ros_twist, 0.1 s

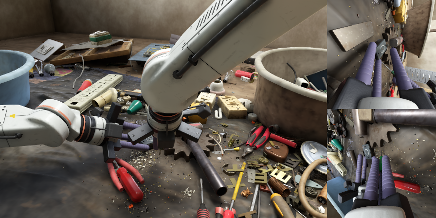R 644 -149 67, 49 23 -84, 0 -96 -27, 10. L 697 -77 32, 70 -56 -44, 35 -27 90, 40. Camera 186 -320 388, 85 31 -42, 35 -94 2

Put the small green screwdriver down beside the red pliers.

right_twist: {linear: {x: 0.000, y: 0.000, z: 0.000}, angular: {x: 0.00, y: 0.00, z: 0.00}}
right_gripper: {position: 0.010}
left_twist: {linear: {x: 0.000, y: 0.000, z: 0.000}, angular: {x: 0.00, y: 0.00, z: 0.00}}
left_gripper: {position: 0.028}
